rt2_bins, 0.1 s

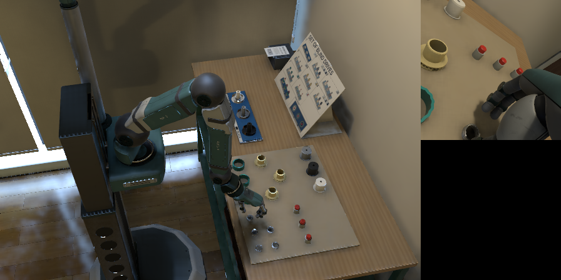R 436 -167 58, 0 0 -100, 90 -44 0, 38, tips 15 21 125, 24 73 126, 6 73 126. Base. Camera 119 -1072 1434, 13 68 -72, 98 -20 -1

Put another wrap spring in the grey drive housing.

0 128 128 127 128 128 128 156 128 128 128 128 128 128 128 128 128 128 128 128
